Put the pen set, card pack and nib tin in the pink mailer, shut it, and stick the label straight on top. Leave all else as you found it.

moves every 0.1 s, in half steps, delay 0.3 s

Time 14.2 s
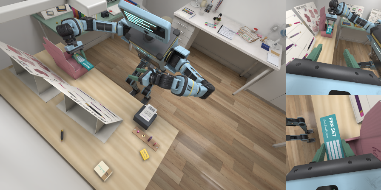C556 R412688436536589471440498420050e412668521 L510655382424548543551505586070e624650371

R450504520504500502500 L512528470493484480500
R475502509 L506514485497492489500
R492502502
L500500500498500499500
L500500500
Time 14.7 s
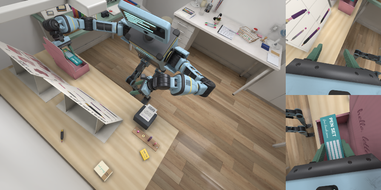C556 R393689445536590474440500420050e412667520 L514669369436574522532500595070e622647371

hold
R499510497
R497524494
R497542494
R497558494
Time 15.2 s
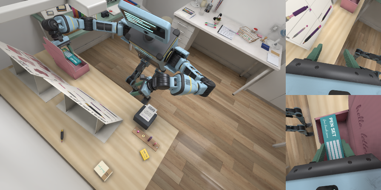C556 R393690445535590474440500420050e412668520 L514669369436574521532501595070e622647371

R497566494500502500500
R497566496
R500556500
R502542501
R500532500
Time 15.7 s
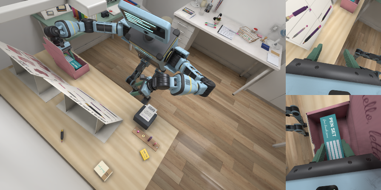C556 R392704443535590474440501420050e413674520 L514669369436574521532501595070e622647371

R500526500500500500514e500502504
R500516500
R499508502
hold
hold
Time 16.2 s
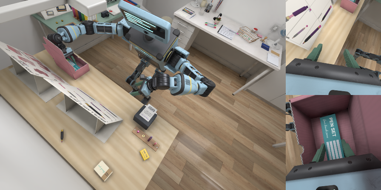C556 R392714443535590474440500420064e413676522 L514669369436574521532501595070e622647371

hold
R500484500
R500466500
R502442501
R504424502500502500500
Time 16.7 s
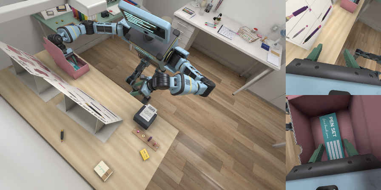C556 R392713443535590474440501420064e413676522 L514669369436574521532501595070e622647371

R504418502501512498500
R504424502501524498500
R507440504499538497500
R511456504499546497540
R519466506499550497540
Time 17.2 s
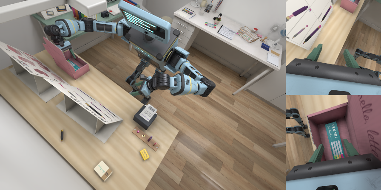C556 R393693444532590469430501429064e412669522 L514669369436574521532501595070e622647371

R527466506498552499539
R537468507499554502500
R544468508498552504500
R548472508498548504500
R547476505499542502500e505484523
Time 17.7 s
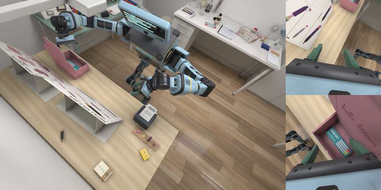C556 R400683446514589456405500470110e413667535 L514669369436574521532501595070e622647371

R537482502498530499500
R523488504498520499500
R511494501
hold
R501500498501500498500
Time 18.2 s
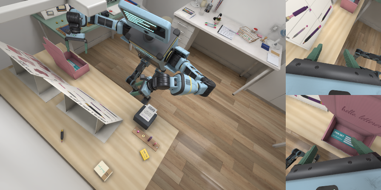C556 R410678447498588453400498500110e415665541 L514669369436574521532501595070e622646371

hold
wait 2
B500501500
B501503500
R500500500 B501506500
B502508500
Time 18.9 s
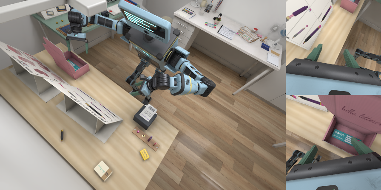C556 R410678447499588453400499500110e415664541 L514669369436574521532501595070e622646371

B503511500
B503513500
B503515499
B504517499
B504519500
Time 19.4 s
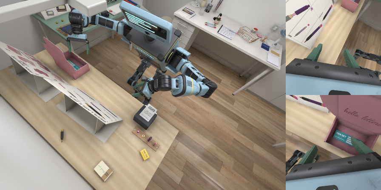C556 R413678443499588453400499500110e418664537 L517669365437574521532501595070e625646367

B505521500
B506523500
B506525499
B506527499
B506529499
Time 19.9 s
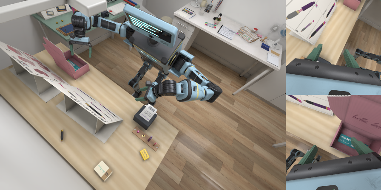C556 R420678435499588453400499500110e425664529 L524669356437574521532501595070e632646358

B507530500
B507532500
B508533499
B508535499
B508536499
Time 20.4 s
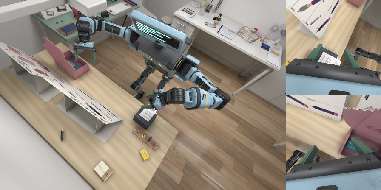C556 R431678422499588453400499501110e436664517 L534669344437574521532501595070e642646346

B508537499
B508537499
B509538500
B509539500
B509539499
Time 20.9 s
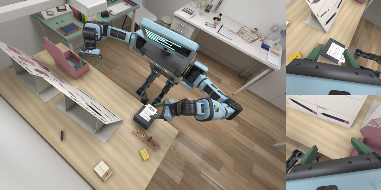C556 R442678409498588453400499501110e449664502 L546669330437574521533501594070e655646330

B509540499
B510541499
B509540499
B509540499
B509540499
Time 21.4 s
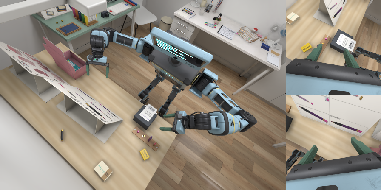C556 R456678393498588453400499501110e463664485 L559669313437574522533501594070e669646312

B509539499
B509539499
B509539500
B509538500
B508537499
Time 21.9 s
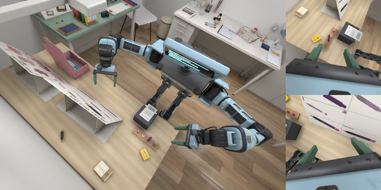C556 R470678376498588453400499502110e478664468 L573669296437574522533501594070e682646295

B508536499
B508535499
B508534499
B508532499
B507531500
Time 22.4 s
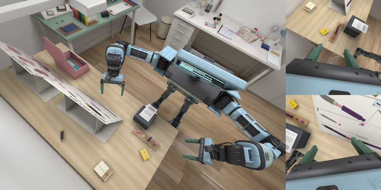C556 R483678360498588453400499502110e491664453 L586669280437574522533501594070e695646279

B506529500
B506527500
B506526499
B506524499
B505522499
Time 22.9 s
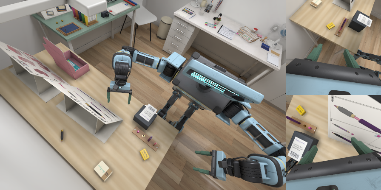C556 R494678347498588453400499502110e502664440 L597669267437574522534501594070e706646266

B504519500
B504518500
B504516500
B503513500
B502511500
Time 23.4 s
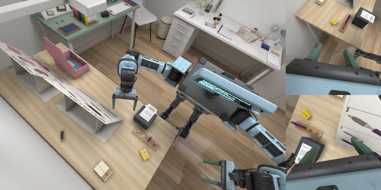C556 R502678337498588453400499502110e509664431 L605669257437574522534501594070e713646256

B502508500
B502506499
B501504500
hold
hold
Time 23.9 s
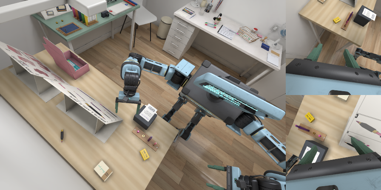C556 R506678332498588453400499502110e513664426 L609669252437574522534501594070e717646252

hold
hold
hold
hold
hold
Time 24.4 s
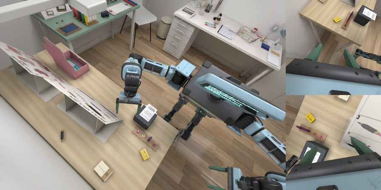C556 R506678332498588453400499502110e513664426 L609669252437574522534501594070e717646252

R507500483499508502500 L482506504500504500500
R515498460499516502500 L460512506498510499500
R522500435501524503500 L434520507499520497500
R524504415503530504500 L415524510501528494500
R517510402501532503500 L405528511504534489500
R506518398500532500500 L402530512507538488500
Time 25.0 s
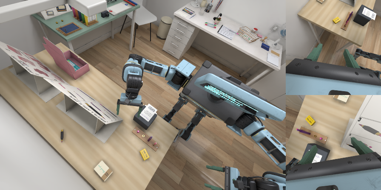C556 R509678326493588453401498511110e512664418 L603670253439575525539501592070e708646250

R490526403500528500500 L406534517509538489500e351510514
R474532406500524500500 L409536520507536492500
R458536411498524499500 L410540526506534497500
R448538412497524501500 L409546532504530500500
R442538415495524502500 L410548535502524505500
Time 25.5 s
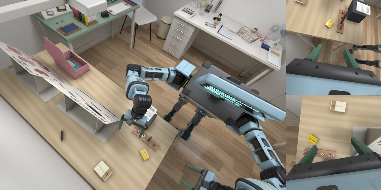C556 R510682300480589458407497538110e512663391 L578678256459578547567491574070e669649251

R439536416494524503500 L413552537500520509500
R442534427494522503500 L424548534499514511500
R450528438494518503500 L435542531498508512500
R454526447494516503500 L443540528498506512500
R456540451494514503500 L452546533497506510500
